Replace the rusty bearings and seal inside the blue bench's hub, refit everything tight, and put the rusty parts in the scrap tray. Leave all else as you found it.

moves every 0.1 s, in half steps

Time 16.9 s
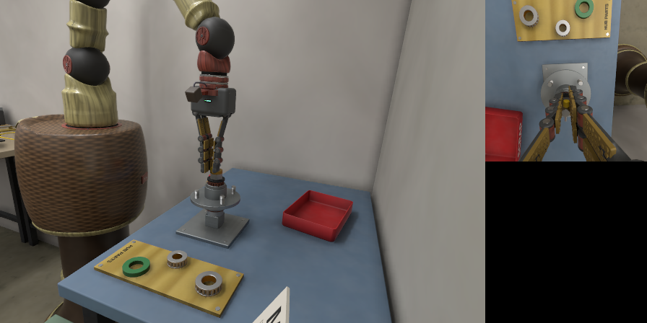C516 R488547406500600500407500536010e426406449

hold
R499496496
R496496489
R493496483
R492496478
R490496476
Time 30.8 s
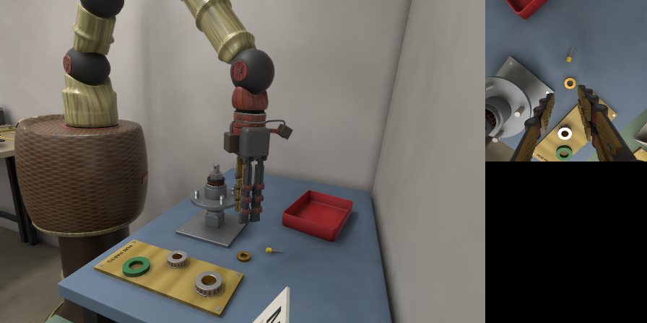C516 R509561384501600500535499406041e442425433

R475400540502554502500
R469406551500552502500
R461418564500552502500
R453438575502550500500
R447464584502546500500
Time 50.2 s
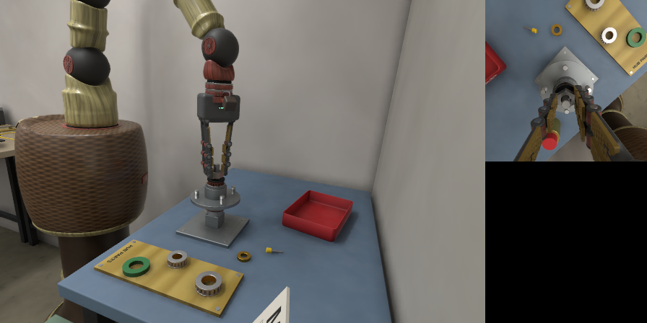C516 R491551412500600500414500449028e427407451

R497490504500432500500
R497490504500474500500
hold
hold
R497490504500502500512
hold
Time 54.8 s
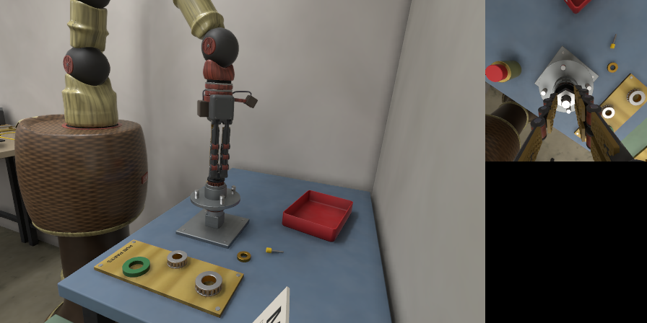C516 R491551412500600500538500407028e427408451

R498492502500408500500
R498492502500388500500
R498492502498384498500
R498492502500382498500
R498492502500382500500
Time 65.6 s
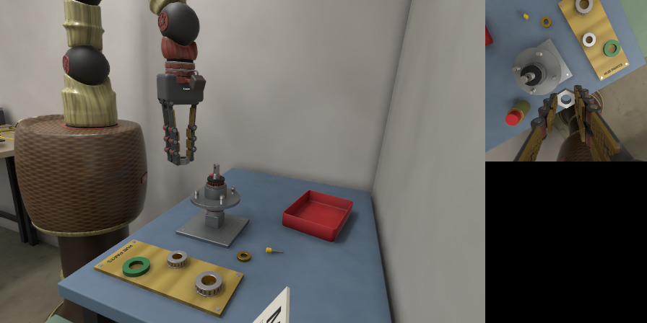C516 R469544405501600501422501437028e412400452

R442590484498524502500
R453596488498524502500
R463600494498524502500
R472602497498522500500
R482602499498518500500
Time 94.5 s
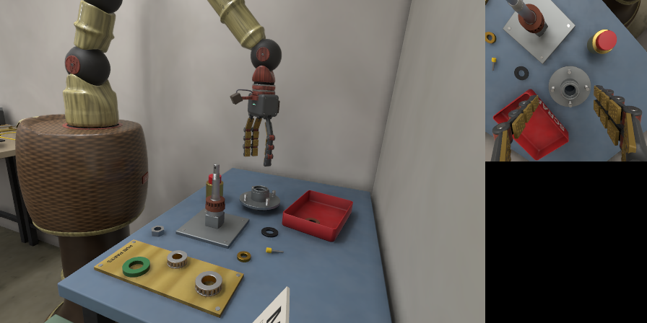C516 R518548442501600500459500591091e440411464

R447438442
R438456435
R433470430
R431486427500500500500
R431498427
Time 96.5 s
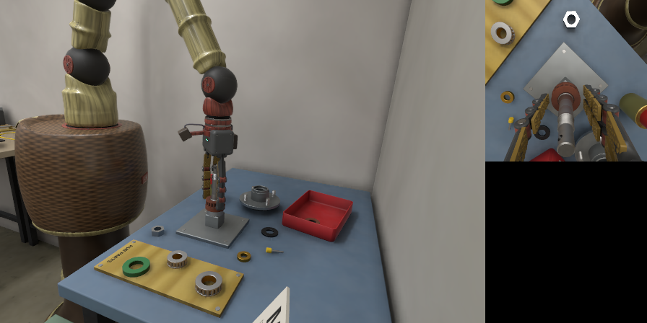C516 R491571412500600500459500591061e437418445

R498496502500500500460
hold
R498496502500500500460
R498496502500500500460
R498498502500500500460
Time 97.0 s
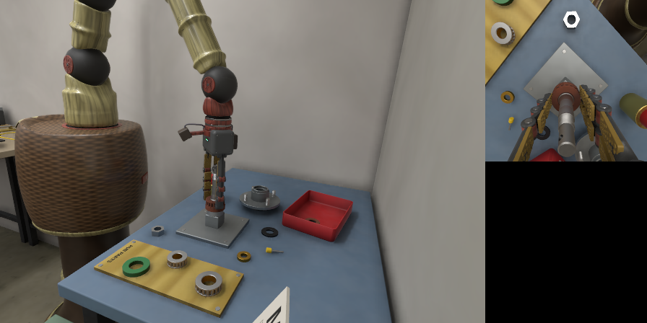C516 R491571412500600500459500591048e437418445

R498498502500500500490
R498498502500500500490
R498498502500500500490
hold
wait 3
R498492502
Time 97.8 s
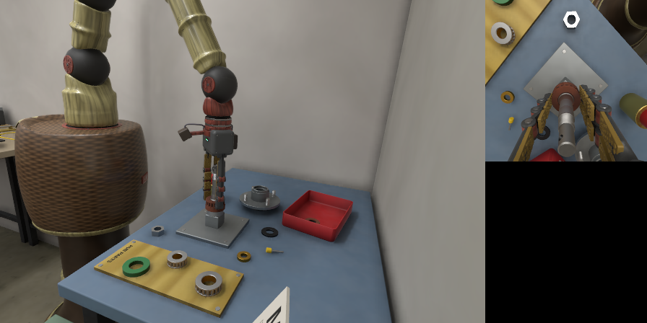C516 R491571412500600500459500591047e437418445

R498486502
R500480502
R500474502
Re502486500
hold
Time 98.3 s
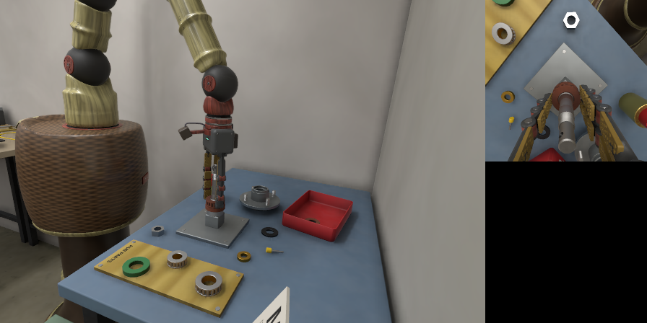C516 R491570412500600500459500591047e436417445

hold
hold
R500486502
R498490502
R498490500506500501500
R498492500508500503500
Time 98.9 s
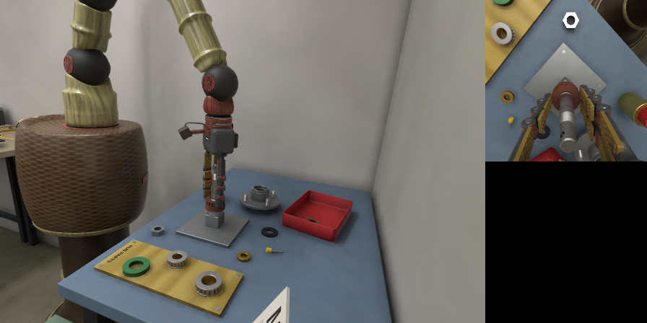C516 R491570412499600503459497591047e437417445

R498492502496500499500
R497492504485500493500
R497492504496500497500
R498492502511500504500
R498492500504500503500
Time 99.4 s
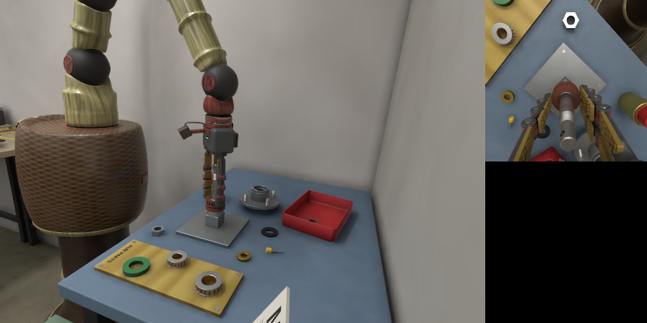C516 R491569411499600502459497591047e437417444

R497492504489500496500
R497492504496500497500
R498492502511500504500
R498492500504500501500
R497492504489500494500
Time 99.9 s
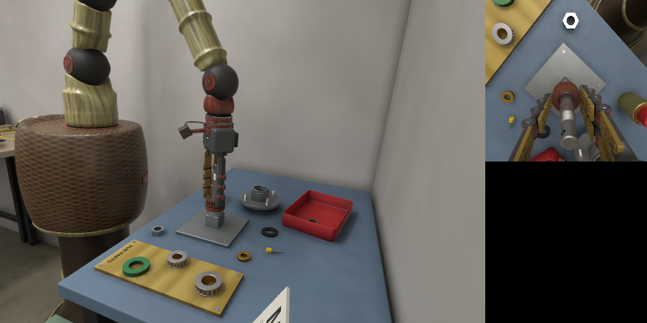C516 R491569412500600500459500591047e436417445

R497492504496500497500
R498492502511500506500
R498492500504500503500
R497492504487500494500
R497494504489500494500
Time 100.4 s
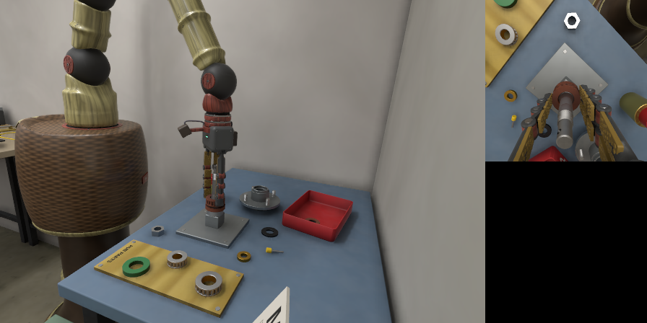C516 R491569412502600497459504591047e436416446

R498494502504500501500
hold
hold
hold
R500492502508500503500
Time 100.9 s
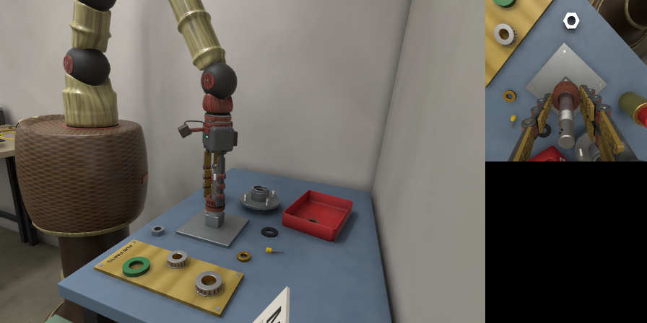C516 R491569412500600500459500591047e436416445

R500492502511500506500
R498492502496500499500
R495492503481500491500
R497490504494500497500
R498490500515500507500
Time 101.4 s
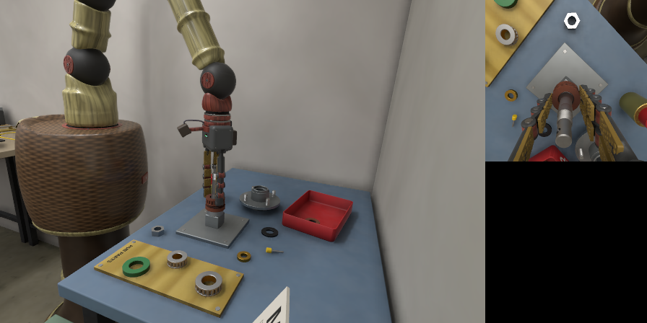C516 R491568412500600500459500591047e436416446

R498490500506500503500
R497492504485500493500
R497490504492500497500
R500492500513500506500
R498492500506500503500
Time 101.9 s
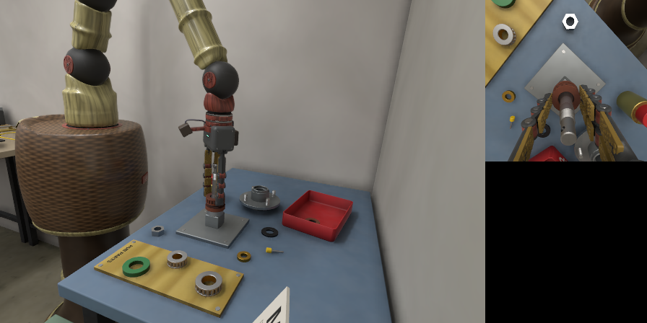C516 R491568411498600503460497591047e436417445

R495492503485500493500
R497492504494500497500
R500492500515498507500
R498492500508500503500
R497492504485500493500
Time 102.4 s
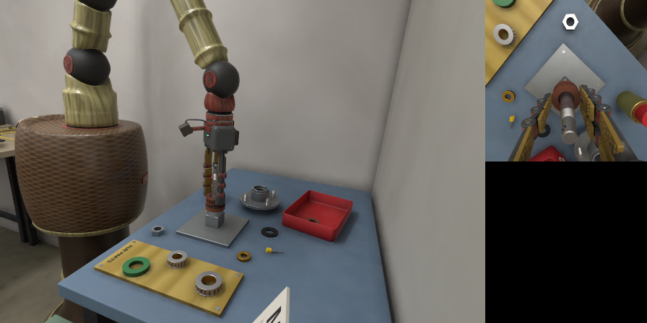C516 R491568412499600501460499591047e436416445

R497492504494500497500
R498492500515500505500
R498492500506500501500
R497492504485500493500
R497492504494500499500
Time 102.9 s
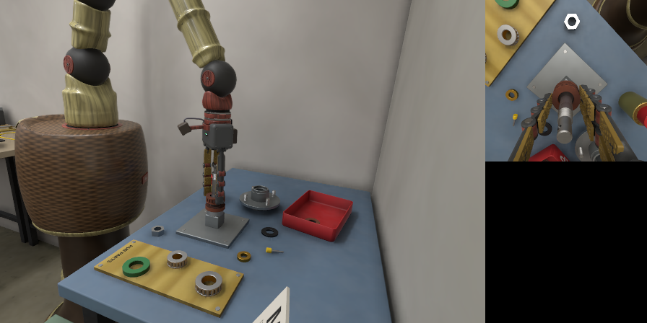C516 R491567412502600497459504591047e435415447

R500492500515500507500
R498492500506500503500
R495492503483500493500
R497492504494500497500
R500492500515500507500
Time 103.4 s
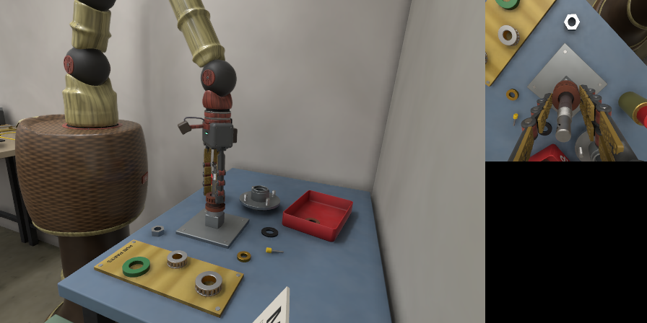C516 R491567412500600500459500591047e435415447

R498492500506500503500
R495492503485500493500
R497492504494500497500
R500492500515500505500
R498492500506500501500
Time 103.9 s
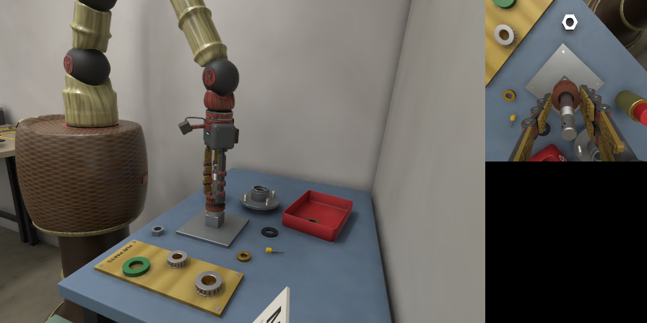C516 R491567411498600504460496591047e436416445

R495494503483500493500
R497492506487500494500
R500494502504498501500
R500494500511500504500
R498494500
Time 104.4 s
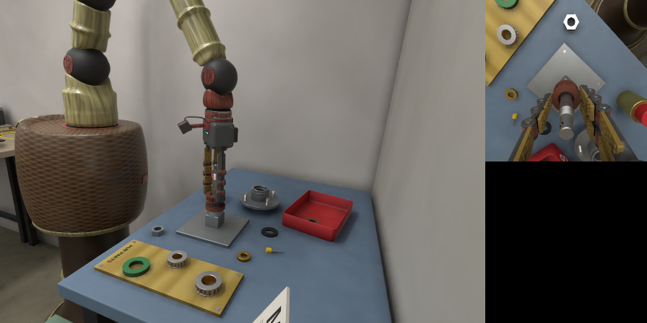C516 R491566412500600501460499591047e435415446

R498494502500500500500
hold
R498494502500500500500
R498492502508500503500
R498492500511500506500
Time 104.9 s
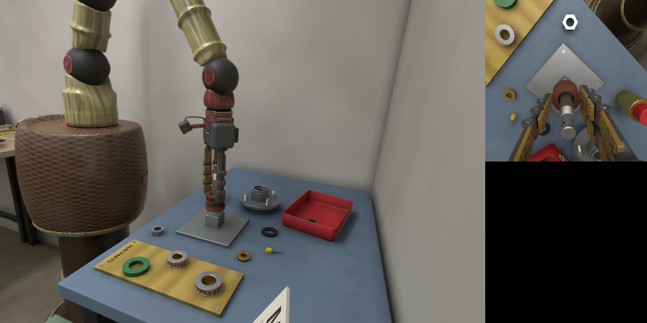C516 R491566411498600504459496591047e435416445

R498492502494500499500
R495492505479500490500
R497490504492500497500
R500490500515500507500
R500494498506500503500
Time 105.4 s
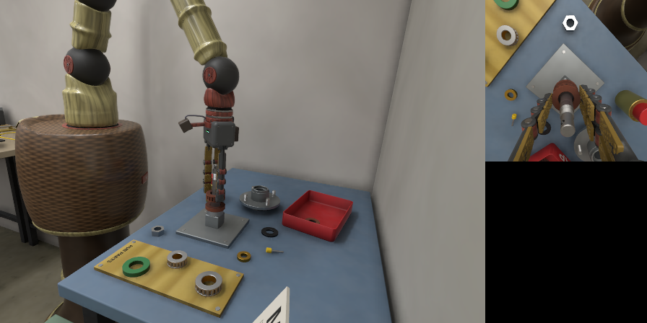C516 R491566411499600503459497591047e435415445

R495494503487500494500
R497494504494500497500
R498494502513500504500
R498492500504500501500
R498492502487500494500
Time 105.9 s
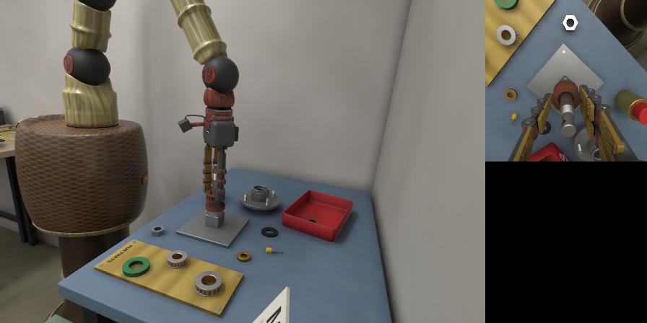C516 R491565411499600502459498591047e435415446

R497492504494500499500
R500492502513500506500
R500492500511500504500
R498492502498500498500
R497492504493500495500
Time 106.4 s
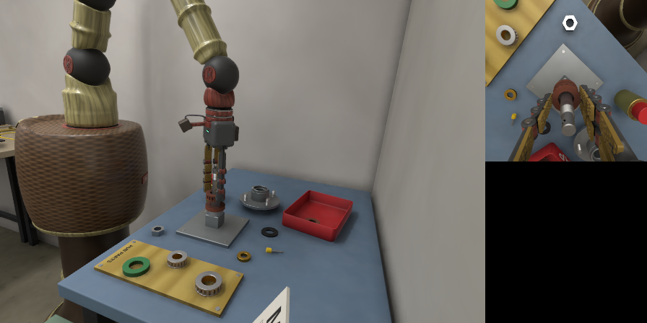C516 R491565412500600502459498591047e435415445

R497492504494500497500
hold
hold
R498492502506500503500
R498490500510500504500
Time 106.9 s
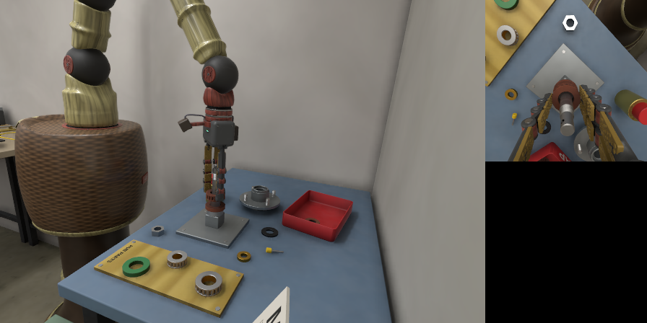C516 R491565412499600503459497591047e435415446

R498490502496500499500
R497490504483500493500
R497490504494500497500
R498492502515500507500
R500496498504500503500
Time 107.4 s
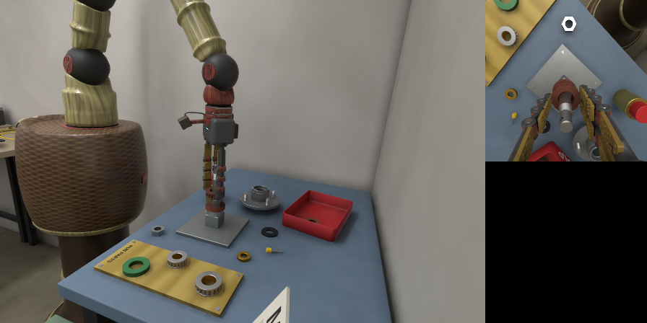C516 R491564411499600503459496591047e435414445

R498496500485500493500
R497490506494500497500
R497488504515500507500
R500494498506500503500
R498498500485500493500
